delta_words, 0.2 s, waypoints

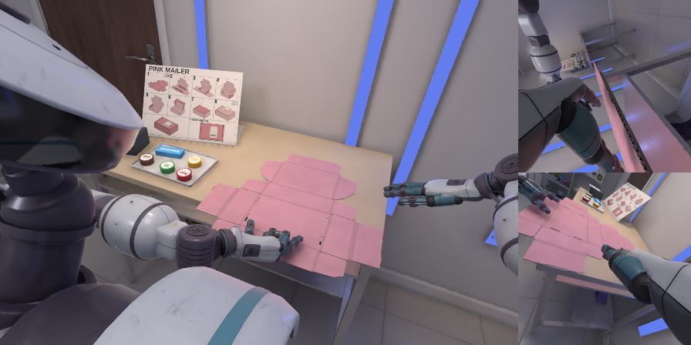R 496 587 617, -7 100 3, -72 -7 69, 35, tips 73 128 91, 38 177 120, 6 189 125. L 65 613 582, 35 33 87, -93 0 38, 85, tips 21 14 152, 22 -129 153, 8 -55 93. Base. Camera 1445, 2 58 82, 100 -4 0

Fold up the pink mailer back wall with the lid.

R left 5 up 5 away 9 ccw 1 tipright 1 open 1t500500500i500500500m500500500 L right 0 close 1t500500500i500500500m500500500 B500500500
